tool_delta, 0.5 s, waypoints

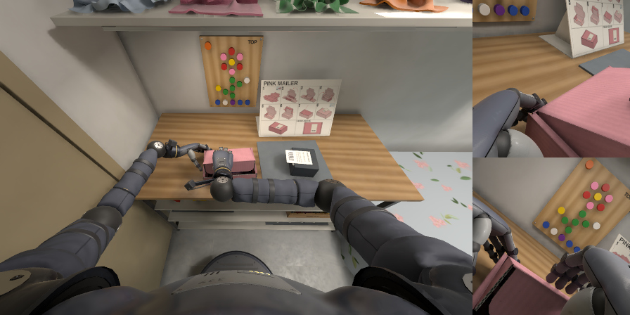R -71 548 388, -4 89 46, -7 -46 88, 54, tips 14 12 124, 21 80 125, 4 81 125, -13 81 122, -27 83 109. L -146 617 457, 68 67 -29, -39 0 -92, 96, tips 15 10 123, 21 -105 124, 4 -104 125, -13 -103 122, -28 -102 103. Base. Head 0 53. Camera 1449, 0 79 61, 100 0 0

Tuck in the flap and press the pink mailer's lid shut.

R499486511521500500485t501505500i501500500m500499500r500497500l500498500 L500500500500500500500t500499500i501504501m500500500r500500500l500500500 B500500500
